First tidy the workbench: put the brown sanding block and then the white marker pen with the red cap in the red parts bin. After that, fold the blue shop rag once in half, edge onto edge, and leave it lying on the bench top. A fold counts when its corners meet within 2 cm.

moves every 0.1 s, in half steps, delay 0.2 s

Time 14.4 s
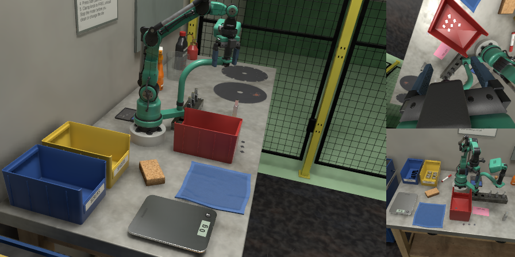C528 R537599551500600500414500449076

hold
R495508494
R484518485500502500500
R470534468
R457552450500504500500
R449564442500504500500
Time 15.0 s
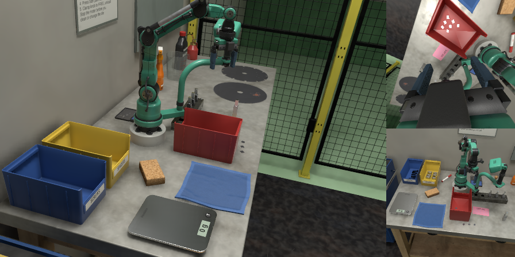C528 R534604547500600500413500450076

R444568440500504500500
R442570437500506500500
R442568437498506501500
R442568437498504501500
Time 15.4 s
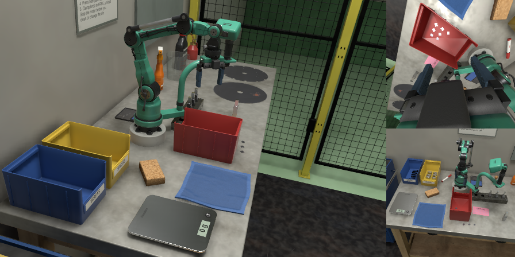C528 R522618534501600501412501453076

R444568436501504502500
R444568436501506502500
R444568436498506501500
R444566438498504501500
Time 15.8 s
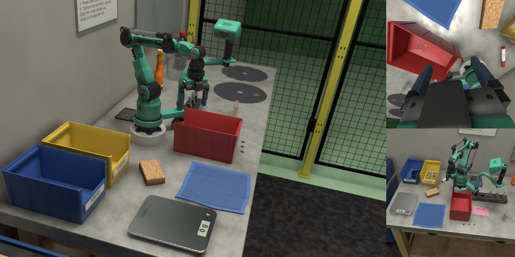C528 R509634520500600501410501457076

R444568436498504501500
R443568434498506501500
R443566434
R444568436500504500500
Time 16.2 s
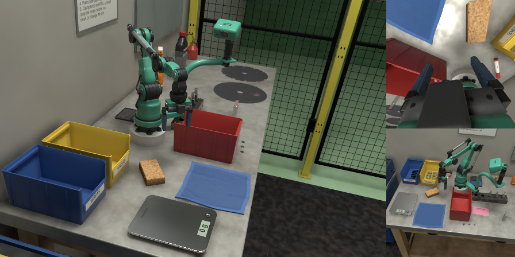C528 R496649507500600500408500460076

R444566438500506500500
R453556447
R469538462499502503500
R483520477
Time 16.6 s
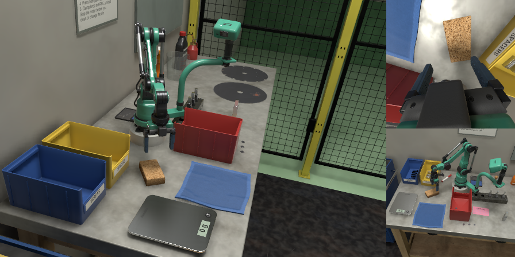C528 R485663494501600500407501463076

R493508490
hold
hold
R500502500
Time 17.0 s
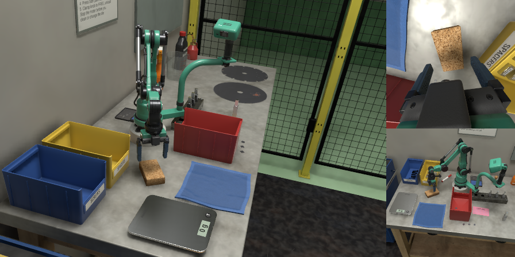C528 R482666491500600500407500464076

R500514500500502500500
R501532497
R501550497
R502560499499500498500
R500552500
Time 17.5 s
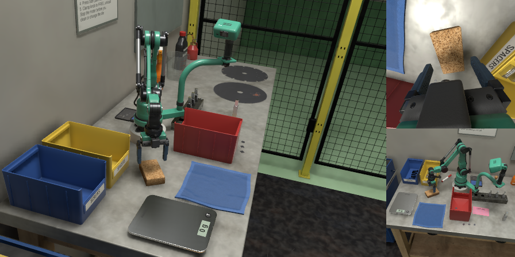C528 R482671491500600500407500465076

R500536500
R500520500
hold
hold
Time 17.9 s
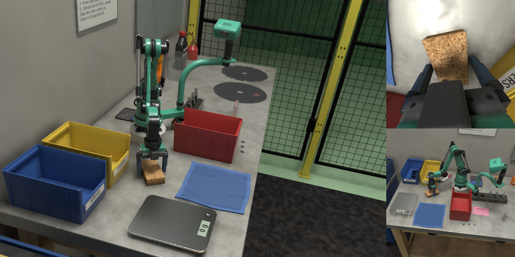C528 R482681491501600500407500465076

R500500500500500500460
R500500500500500500460
R500500500500500500460
R500500500500500500460
R500500500500500500490
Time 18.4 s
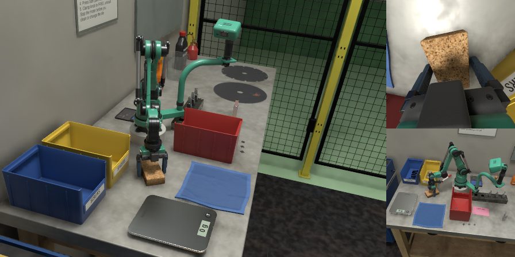C528 R482681491501600500407500465061

R500500500500500500490
R500500500500500500490
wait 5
R500482500
R500462500
R500436500500492500500
R504412503500484500500
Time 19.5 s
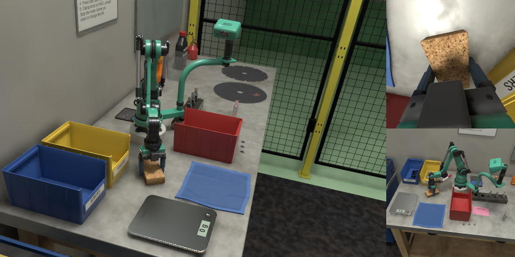C528 R482678491501600500407500465061

R517404517500478500500
R530410530500474500500
R546430547500474500500
R562446562500474500500
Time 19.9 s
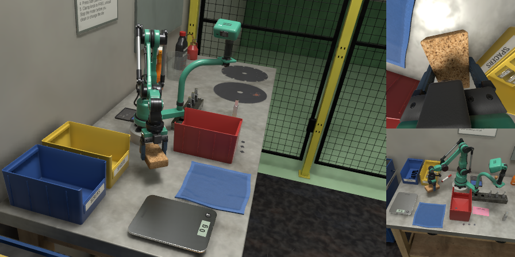C528 R485660493500600500412500453061

R571462571500474500500
R572470574502474499500
R574474574502474499500
R573474572502476499500
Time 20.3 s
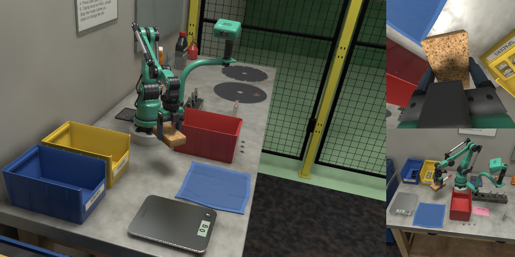C528 R498649507500600499423499436061

R574472574502474499500
R574472574500474500500
R574474574500476500500
R573480572501476497500
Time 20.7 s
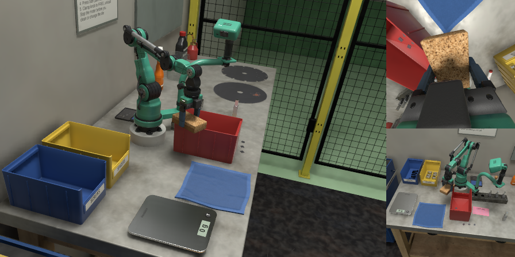C528 R514643523500600500437500423061

R570504569501474497500
R562534562502474499500
R542568542502474499500
R523596520500474500500
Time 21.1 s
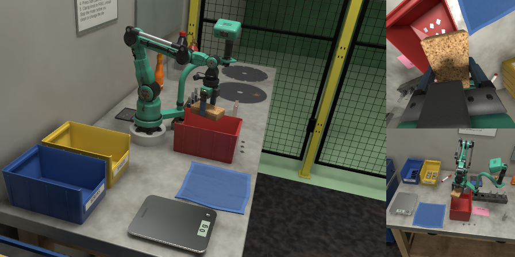C528 R529641538500600500452500412061

R509604505500474500500
R503602501500476500500
R500592500500486500500
R498578501500494500500
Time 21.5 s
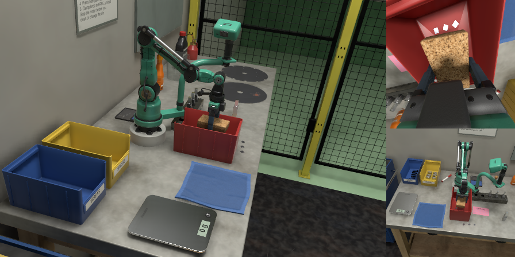C528 R534662542500600500471500404061

R498558501
R498540501500500500511
R500520500
R500506500
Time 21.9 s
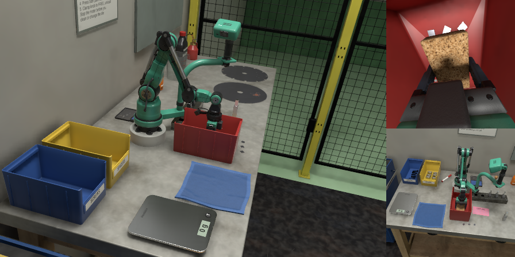C528 R534678542500600500475500403061

hold
hold
hold
hold
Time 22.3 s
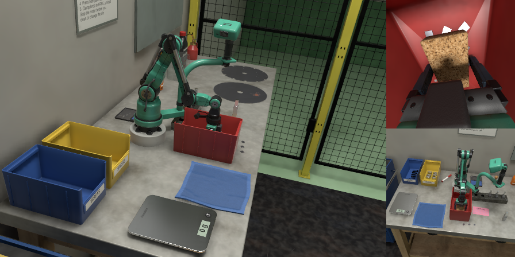C528 R534679542500600500475500403072

hold
R500482500
R500462500
R500434500
R500408500500500500496
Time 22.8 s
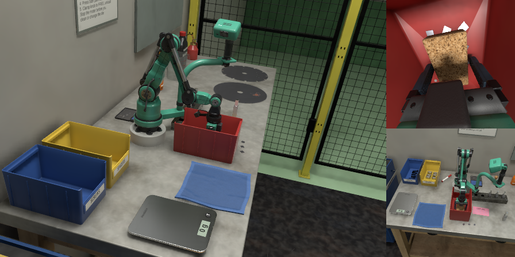C528 R534675542500600500475500403072

R499396498500504500500
R495394494498510501491
R478408473497514504500
R459426451497516504494
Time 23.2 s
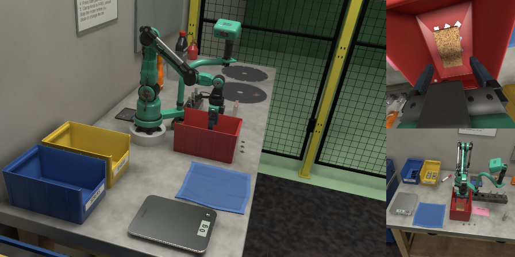C528 R533654541500600500472499404065

R444454431496516502500
R437484421496516502495
R431498418495516504500
R428502417495516504495
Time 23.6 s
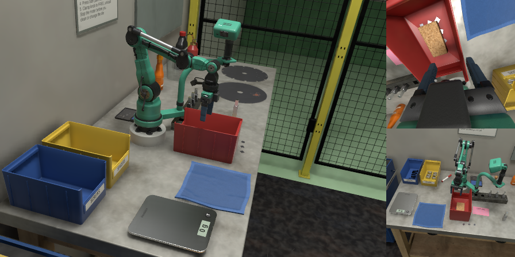C528 R522643528498600498460497408054

R423502421495516503500
R418502428495516503495
R410504438498516505500
R401504449501516506495
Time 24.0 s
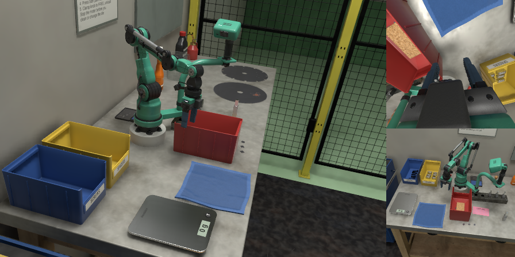C528 R505643511495600495450494414044

R395502463503514505500
R394502476503514505495
R391502489501516506500
R390502501501514506495
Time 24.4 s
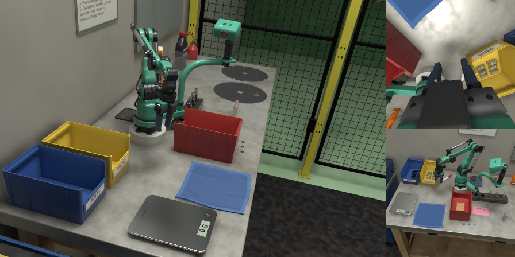C528 R483644503492600498440493420034

R392504515503514505500
R395504527503514505495
R398504541503514505500
R405506553503514505496
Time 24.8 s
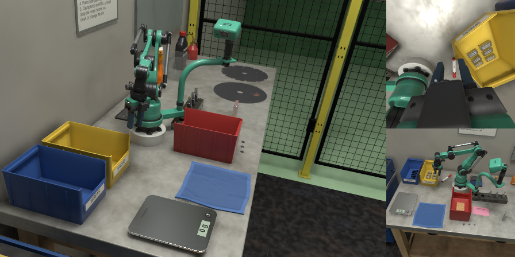C528 R459644506488599500432492427024

R412522557503514505500
R423540552503512505500
R446564532
R471578514
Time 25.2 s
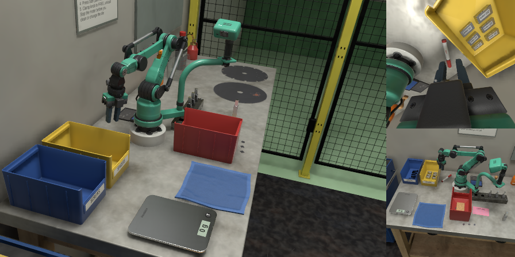C528 R441649517486599503426491434020

R488566503
R496544502
R500524500
hold
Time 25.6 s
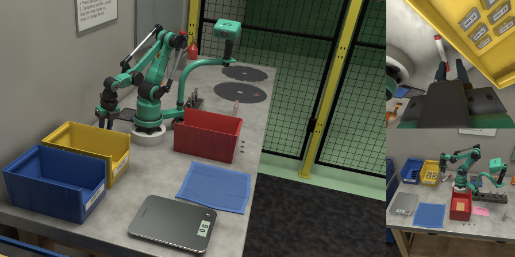C528 R437663519485599504425491434020

hold
R500500500
R499500498
R498500490
R495500480
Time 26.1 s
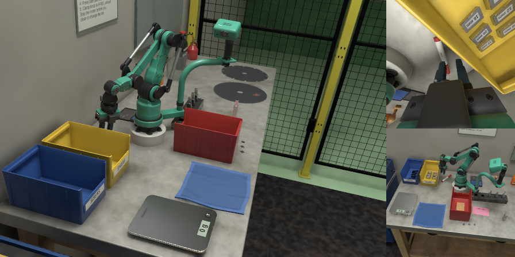C528 R437664519485599504425491434020

R493500475500502500500
R491500471
R492500468
R492500468
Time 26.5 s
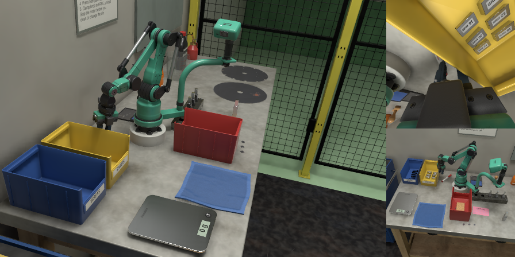C528 R435664514485599504425491435019

R492500473
R494500478502500499500
R499500494505500496500
R507500510507500490516
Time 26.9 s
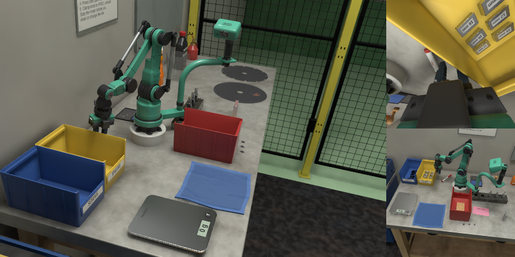C528 R434664508485599504425491435019

R516502526511502482500
R525504535515502475528
R527504534515500475500
R522502527514500478504
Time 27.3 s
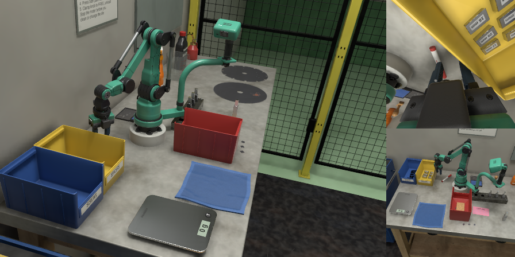C528 R437664513498599512424506435048

R514502520510500484500
R509500514507500490500
R503500507
hold
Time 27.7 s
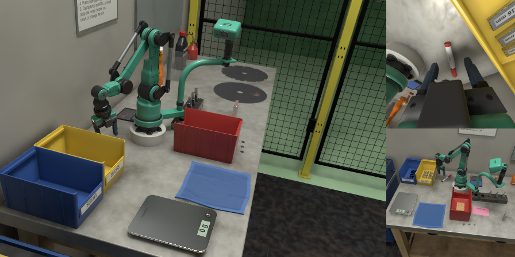C528 R441665517510598520426520436052

hold
R500516500
R501534502501500502500
R501550502
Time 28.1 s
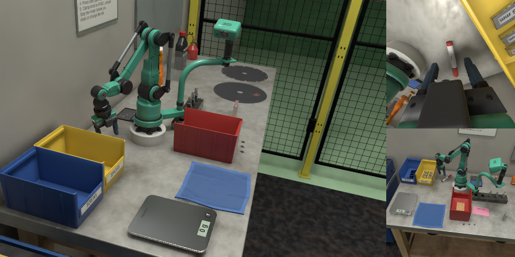C528 R441666518510597520426521436052

R500558500
R500552500
R500536500500500500485
R500520500
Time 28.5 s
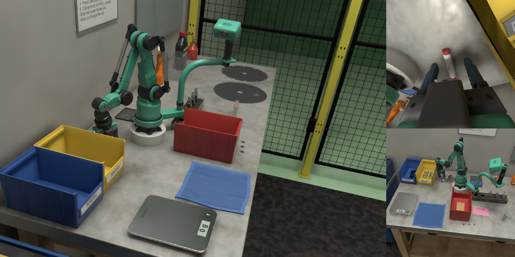C528 R441678518509597521426521436052

R501510502502500499470
R499506503
hold
R500502500
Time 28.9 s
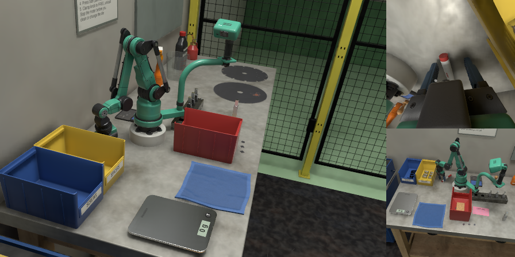C528 R441681518510597521426521437033

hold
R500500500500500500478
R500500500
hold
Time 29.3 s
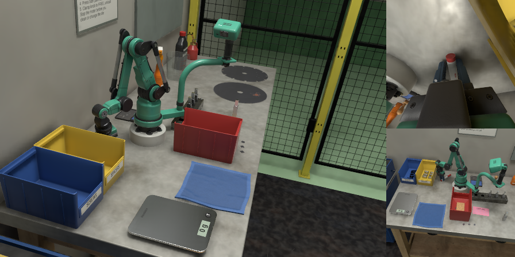C528 R441681518510597521426521437016

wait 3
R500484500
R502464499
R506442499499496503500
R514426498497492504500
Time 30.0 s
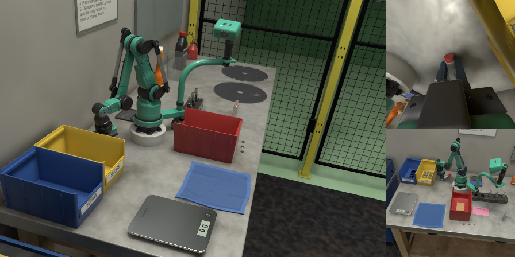C528 R441677518510597521426521437016

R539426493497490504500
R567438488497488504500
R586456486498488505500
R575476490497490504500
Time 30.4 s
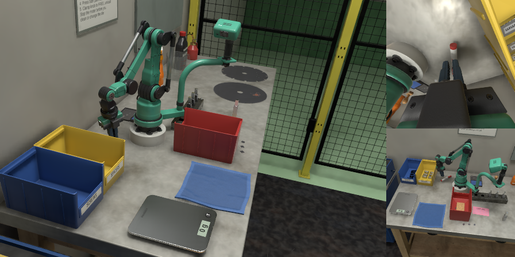C528 R449662517505598520430518431000

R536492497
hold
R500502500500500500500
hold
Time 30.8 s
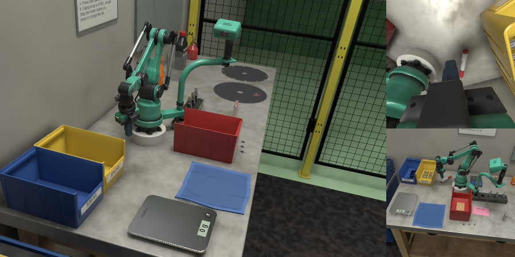C528 R459659515503598519433516428000

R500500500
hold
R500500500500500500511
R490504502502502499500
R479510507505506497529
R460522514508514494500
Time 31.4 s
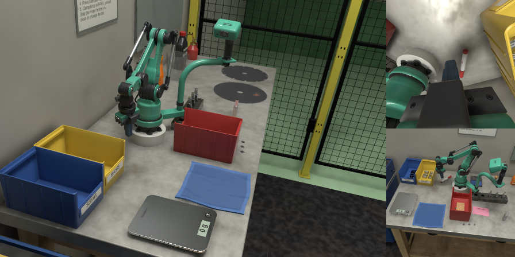C528 R459659515503598519433516428000

R442532518514520491500
R442546518514518491500
R453558517510516493500
R470560512507510497500
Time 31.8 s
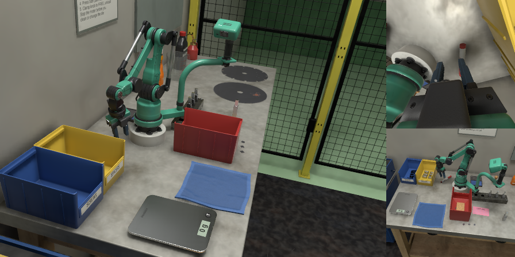C528 R449665519510596526426525437029

R488552503
R497540499
R500530500
R499518498496500502500
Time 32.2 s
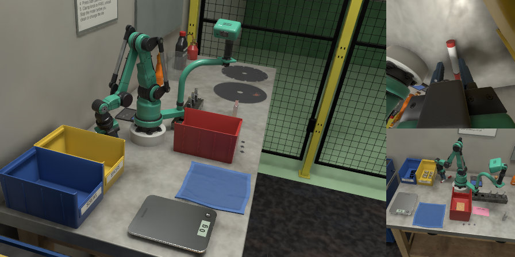C528 R443677521515594529423530443029

R495506494494502505500
R489502492493506508500
R487502491492510511500
R487502491491514513500
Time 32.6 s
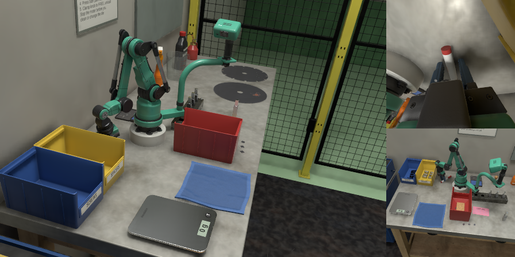C528 R443681520512596526422526443029

R484504490491516513496
R483504488492516512500
R483504488495516509500
R489504492498510505500
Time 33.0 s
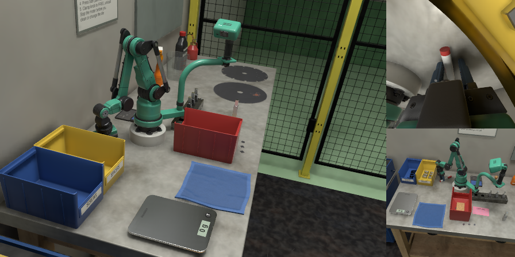C528 R439681518506598519414515451029

R495502498499504503500
hold
R500500500500500500475
hold
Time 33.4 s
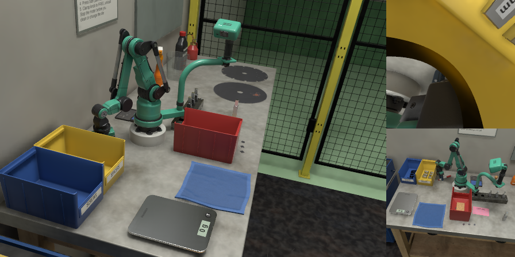C528 R437682517503598517411511456025

hold
hold
R500484500
R502464499
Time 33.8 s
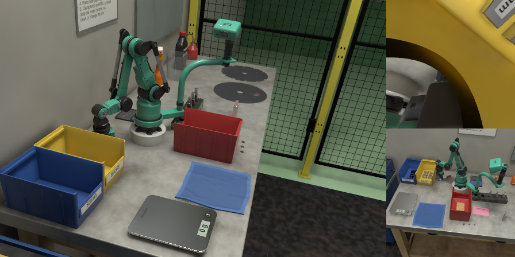C528 R437682517503598517411511456016

R508442498500494500500
R516424497498488501500
R539426493498486501500
R569440488499484503500
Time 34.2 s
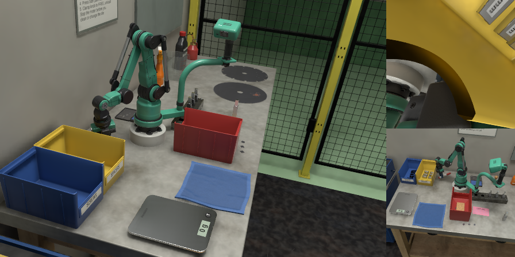C528 R439670516502599517413510452016

R590456485499482503500
R601470484498482501500
R602480483498482501500
R604482482498480501500
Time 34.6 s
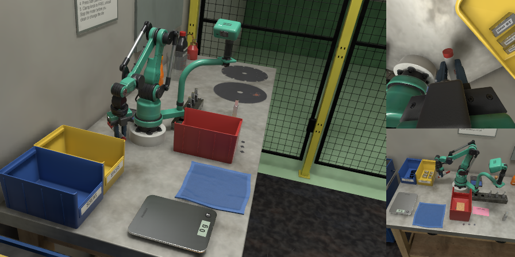C528 R457659513498599516420508441016

R607480483498480501500
R607478488498482501500
R604478496498482501500
R607476503498482501500
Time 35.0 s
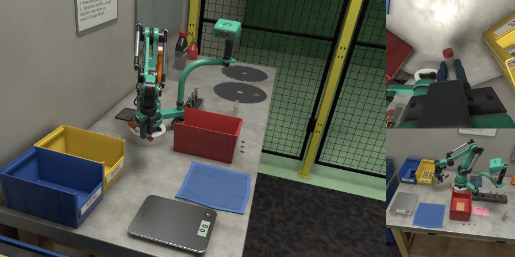C528 R480655509494599514429506430016

R606476515498482501500
R602476525500480500500
R595476538499480498500
R592474550497480499500
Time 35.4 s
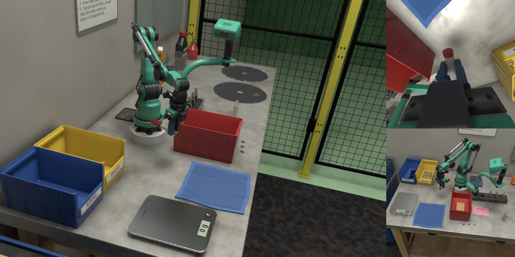C528 R502649512491599512440504420016

R586474561497482499500
R579474569500482500500
R574478574500480500500
R573482576500480500500
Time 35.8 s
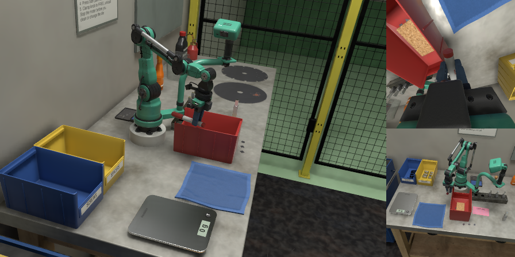C528 R521643525489599509452502412016

R566512571499480498500
R554550559497480499500
R535582537498480501500
R516598515500482500500
